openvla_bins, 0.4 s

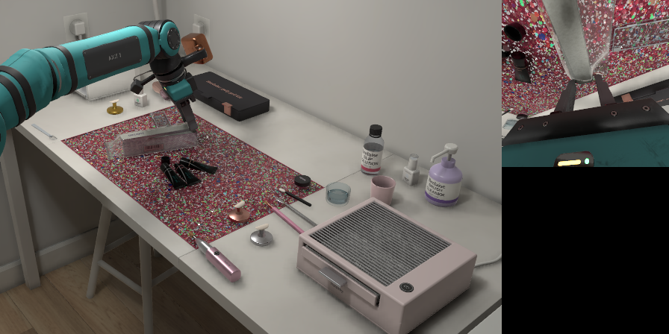R -148 -111 1506, 26 76 59, -41 -47 78, 36. Camera 722, 2 -86 -50

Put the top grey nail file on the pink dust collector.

128 128 128 128 129 129 54
